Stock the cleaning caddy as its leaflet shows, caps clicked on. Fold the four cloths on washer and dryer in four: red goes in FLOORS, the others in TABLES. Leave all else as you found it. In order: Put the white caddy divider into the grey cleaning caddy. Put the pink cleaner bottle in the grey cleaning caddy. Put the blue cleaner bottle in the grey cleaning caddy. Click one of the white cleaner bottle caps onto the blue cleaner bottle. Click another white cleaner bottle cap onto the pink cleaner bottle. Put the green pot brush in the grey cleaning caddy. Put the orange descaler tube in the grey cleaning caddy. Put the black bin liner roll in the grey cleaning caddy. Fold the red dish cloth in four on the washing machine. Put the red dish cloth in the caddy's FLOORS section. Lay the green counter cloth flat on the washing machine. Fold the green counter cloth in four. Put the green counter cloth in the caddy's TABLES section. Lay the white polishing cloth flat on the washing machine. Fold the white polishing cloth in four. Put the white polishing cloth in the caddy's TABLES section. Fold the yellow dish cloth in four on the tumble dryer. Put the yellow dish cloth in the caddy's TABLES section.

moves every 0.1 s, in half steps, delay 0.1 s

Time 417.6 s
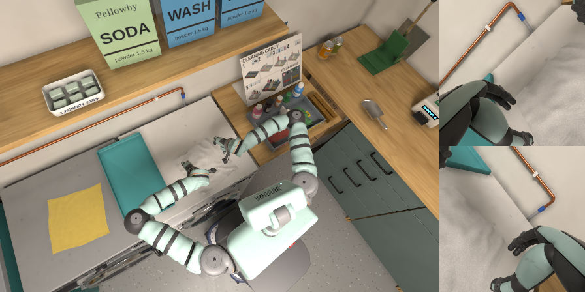C567 R514784369498600501435498576050t512508604i518570605m504571605e597730382 L477784337499600501565502424050t513492604i518430605m503430605e436726271

hold
R502498498
hold
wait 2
L502500500
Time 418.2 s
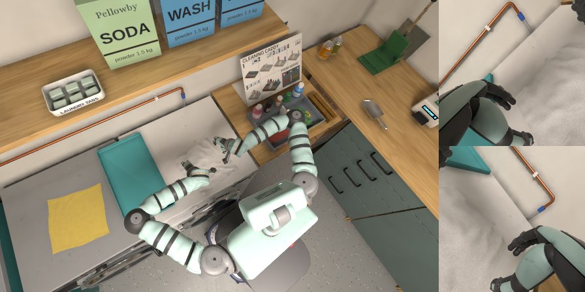C567 R514784369499600502435498576050t512508604i518570605m504571605e597730382 L477784337499600501565502424050t513492604i518430605m503430605e436726271

R502498500
L502498498
hold
hold
R501524496500502500500 L502526498
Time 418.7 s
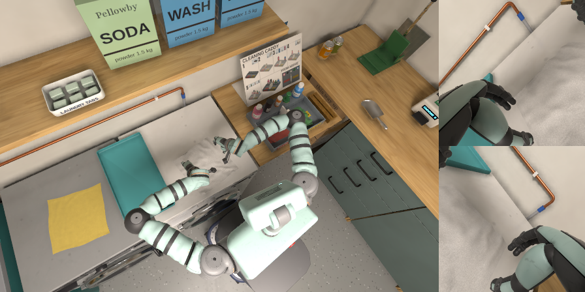C567 R514784369499600502435498576050t512508604i518570605m504571605e597731382 L477784337499600501565502424050t513492604i518430605m503430605e436726271

R500554492498504500500 L502554498502502500500
R500566492 L502564500502504502500
R501562494500502500500 L500562500
R501544494 L502544498
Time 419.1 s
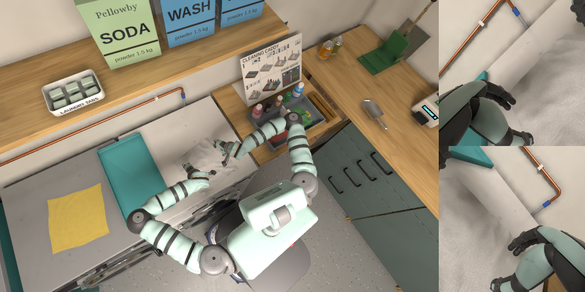C567 R514794368499600501437498577050t512508604i518570605m504571605e596737382 L477794338498600502564502423050t513492604i518430605m503430605e436733272

R501526496 L502526498
R501518496 L502518498
R502518498 L502518498
R502512500 L502512498
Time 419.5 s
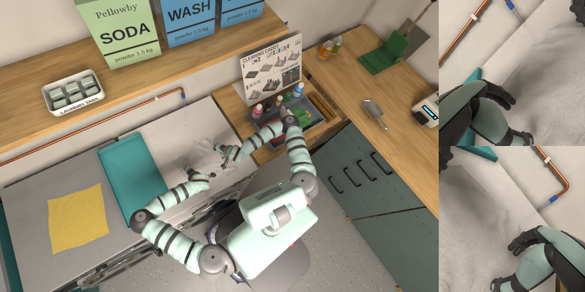C567 R514802367499600501437498578050t512508604i518570605m504571605e595743381 L477802338498600502563503423050t513492604i518430605m503430605e437739272

R502508500 L502508498
R500506498 L500506498
R500504498 L500504498
L502502498
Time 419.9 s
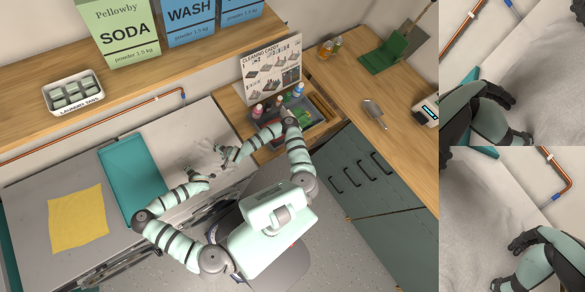C567 R514805368499600501437498578050t512508604i518570605m504571605e595745381 L477805338498600502563503423050t513492604i518430605m503430605e437741272

R502500498
hold
hold
Rt500506500i500495500m500495500 Lt500494500i500505500m500505500
hold
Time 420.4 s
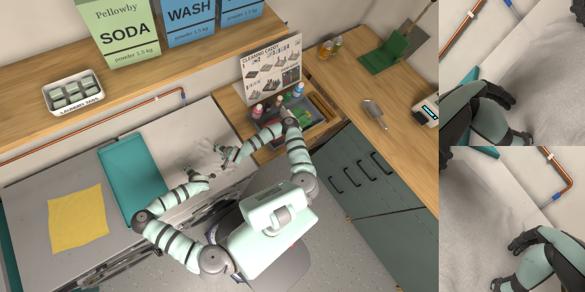C567 R514805367499600501437498578050t512508604i518570605m504571605e595745381 L477805338498600502563502423050t512492604i518430605m503430605e437741272

Ri500495500m500495500 Li500505500m500505500
Rt500505500i500495500m500495500 Lt500495500i500505500m500505500
Rt500504500i500495500m500495500 Lt500495500i500505500m500505500
Rt500504500i500495500m500495500 Li500505500m500505500
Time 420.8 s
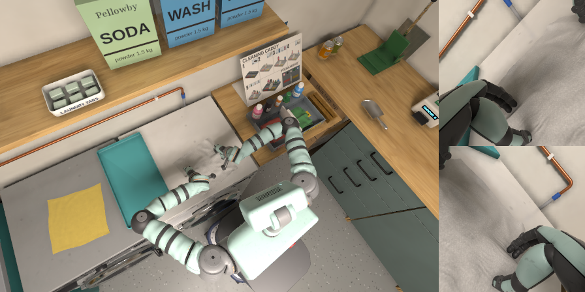C567 R514805367499600501437498578039t512513604i518564605m504564605e595745381 L477805337498600502563502423040t512488604i518436605m503436605e437741272

Rt500504500i500495500m500495500 Lt501495500i500505500m500505500
Rt500504500i500495500m500495500 Li500505500m500505500
Rt500504500i500495500m500495500 Lt501495500i500505500m500505500
Rt501505500i500495500m500495500 Li500506500m500505500
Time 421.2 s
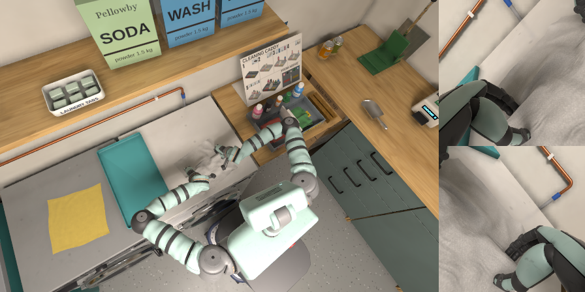C567 R514805367499600501437498578030t512515604i518558605m504558605e595745381 L477805337498600502563502423031t512486604i517442605m503442605e437741272

Ri500495500m500495500 Lt500495500i500506500m500505500
Rt500505500i500495500m500495500 Lt500495500i500506500m500505500
Rt500505500i500495500m500495500 Lt500495500i500506500m500506500
Rt500505500i500495500m500495500 Lt500495500i500506500m500506500
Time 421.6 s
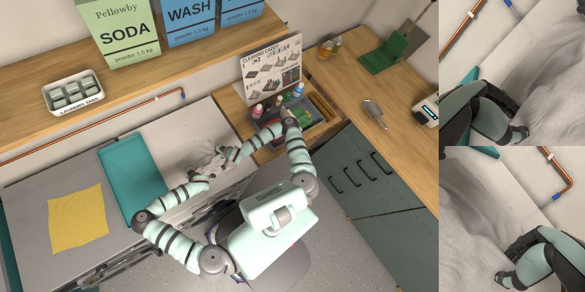C567 R514805367499600501437498578021t512519604i518552605m504552605e595745381 L477805337498600502563502423021t512482604i517449606m503448606e437741272

Rt500505500i500495500m500495500 Lt500495500i500506500m500506500
Rt500505500i500494500m500495500 Lt500495500i500507500m500506500
Rt500506500i500494500m500495500 Lt500494500i500507499m500506500
Rt500506500i500494499m500495500 Lt500494500i500507499m500506500
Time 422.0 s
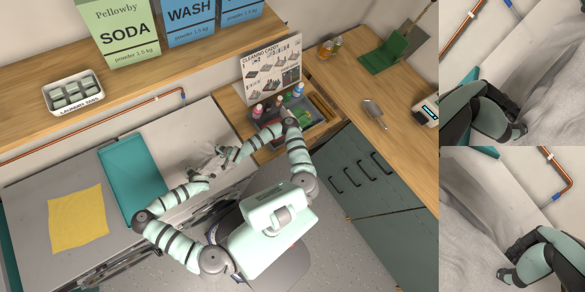C567 R514805367499600501437498578010t512524605i518546606m504547605e595745381 L477805338498600502563503423010t512478605i518456606m503455606e437741272

Rt500506500i500494499m500495500 Lt500494500m500506500
Rt500506500i500495499m500495500 Lt500494500i500503499
Rt500506500m500495500 Lt501493500
Rt500507500 Lt501495499i500499500m500502499
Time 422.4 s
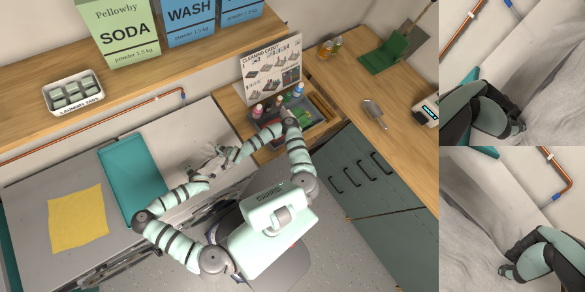C567 R514805367499600501437498578000t512529605i518541605m504541606e595745381 L477805338498600502563503423001t512474605i518460605m503461606e437741272

Rt501507498i499497499m500498499 Lt501490497i499504498m500504498
Rt501512496i499493497m500496498 Lt501486496i499507497m501505497
Rt501515495i499491496m500494497
hold
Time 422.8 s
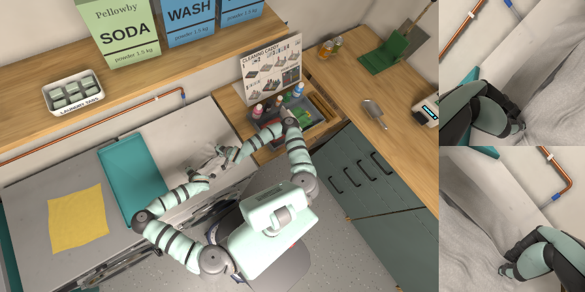C567 R514805367499600501437498578000t512529605i518541605m503540606e595745381 L477805337498600502563503423000t512472605i518459605m503461606e437741272

hold
Lt501487496
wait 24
R500492498e496490501 L500494498
R500484498 L500486498
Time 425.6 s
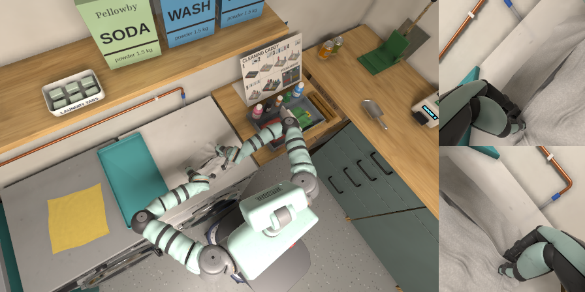C567 R514805367499600501437498578000t513530605i519541605m502539606e595745381 L477805337498600502563503423000t513472605i518459605m504460606e437741272

R500480498 L502480500
R502478498 L504478497
R504478497 L502476498
R500476500 L500476500
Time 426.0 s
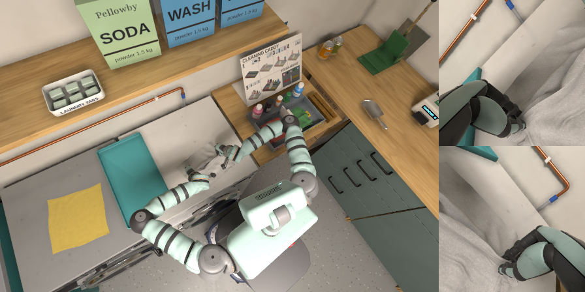C567 R514801367499600501437498578000t513530605i519541605m503538605e595742382 L477801337498600502563503423000t513472605i518459605m504460606e437739272

R492470510 L491472508
R483462520 L483464518
R482460522 L480458524
R480460522 L480460524
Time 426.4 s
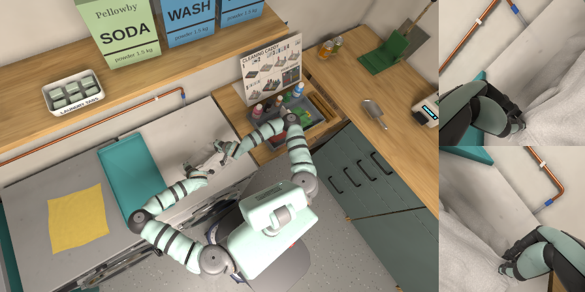C567 R511795371499600501437498578000t513530605i519541605m503538605e595738382 L474795341498600502563503423000t513472605i518459605m504460606e436735272

R480460522 L482460522
R482458522 L482458522e500474500
R482458522 L480458522e503474504
R482458522 L482460522
